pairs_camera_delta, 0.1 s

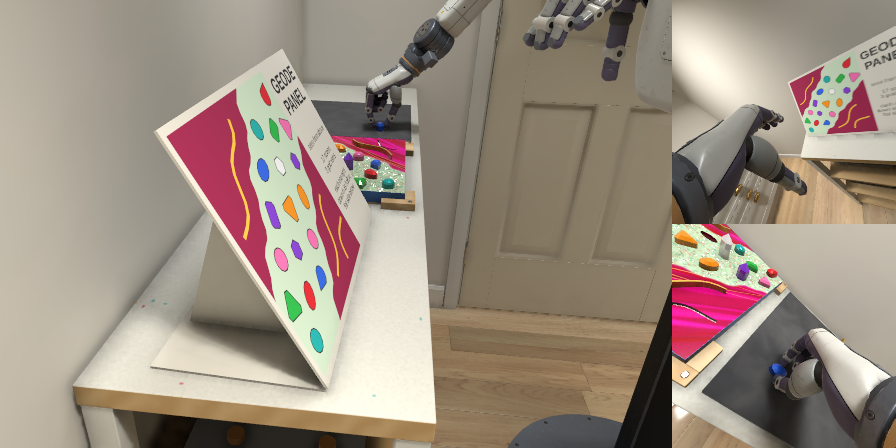R 107 -244 1321, -5 89 45, -100 -6 -1, 5, tips 15 33 124, 16 62 125, 6 43 72, -10 40 64, -21 40 57. L 248 -176 566, -34 89 30, 86 16 49, 96, tips 15 12 123, 21 -106 124, 4 -106 125, -13 -107 122, -28 -104 102. Base. Camera 1257, 2 -89 -45

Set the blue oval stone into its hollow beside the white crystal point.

R: position x=+1 y=-14 z=-7 grip=-5 thumb thumb_x=+1 thumb_y=+10 thumb_z=-3 index index_x=+1 index_y=-8 index_z=-2 middle middle_x=+0 middle_y=+0 middle_z=-3 ring ring_x=+0 ring_y=+0 ring_z=-3 little little_x=+1 little_y=+0 little_z=-2 | L: position x=+0 y=+0 z=+0 | base forward=+0 left=+0 turn_left=+0.0
